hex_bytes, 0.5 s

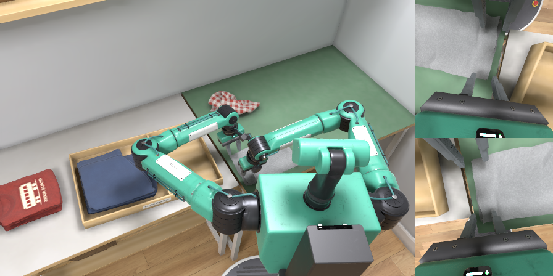R 208 1326 933, -9 98 16, 90 1 44, 36. L 152 1319 1042, 20 97 -10, -89 14 -44, 37. Base. Camera 2166, 2 76 64, 100 -3 0

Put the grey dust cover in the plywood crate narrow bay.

7EE93F7AC7F27D0BA2AC37E56BC80C7BE8077F4AA5800800800
